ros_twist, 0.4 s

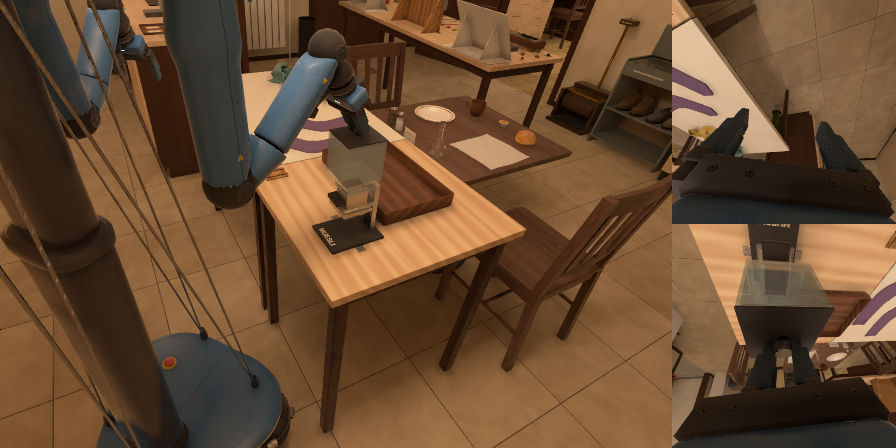R 433 -330 1135, 47 -19 -86, 38 93 0, 25. L 452 382 1112, 38 17 -91, -41 91 0, 94. Base. Camera -412 -634 1555, 72 29 -63, 42 -90 6

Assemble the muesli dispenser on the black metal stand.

right_twist: {linear: {x: 0.000, y: 0.000, z: 0.000}, angular: {x: -0.01, y: 0.00, z: 0.00}}
right_gripper: {position: 0.052}
left_twist: {linear: {x: 0.000, y: 0.000, z: 0.000}, angular: {x: 0.00, y: 0.00, z: 0.00}}
left_gripper: {position: 0.094}
cmd_vel: {linear: {x: 0.000, y: 0.000}, angular: {z: 0.000}}
